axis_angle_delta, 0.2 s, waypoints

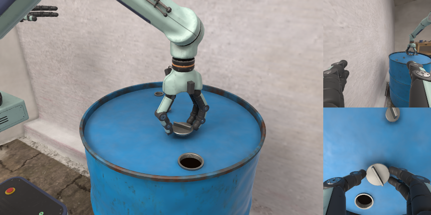R 346 -789 894, 0 0 -100, 86 -51 0, 58, tips 0 -41 176, 15 40 178, -15 41 178. L 559 95 1110, 39 -92 -7, -92 -39 -2, 152, tips 0 92 177, 15 -91 178, -15 -91 178. Camera -238 -1104 1306, 74 49 -47, 55 -84 -1

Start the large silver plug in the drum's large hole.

right position: -2.1 -1.9 1.6; rotation: 0.00 0.00 1.00 7.0; gripper: 4.4; thumb: 0.0 1.4 -0.3; index: 0.0 -1.1 -0.2; middle: 0.0 -1.2 -0.2
left position: 0.0 0.0 0.0
